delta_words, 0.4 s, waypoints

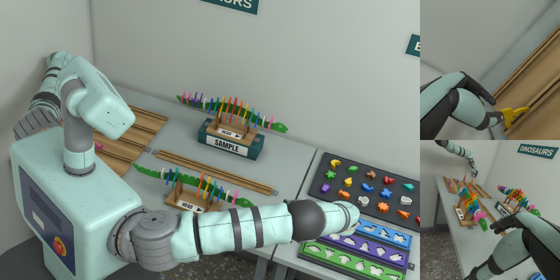R 292 1182 1043, -45 89 2, -29 -17 94, 81, tips 13 -10 103, 18 89 104, 3 90 105. L -387 1259 1726, 1 100 0, -40 0 -92, 7, tips 12 -25 104, 13 -53 106, 6 -37 62. Base. Camera 1354, 5 65 76, 100 -7 0

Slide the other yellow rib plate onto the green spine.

R right 0 tipaway 0t500500500i500500500 L left 1 down 1 away 3 ccw 1 tipleft 1 open 1t500500500i499501500m500500499 B500500500
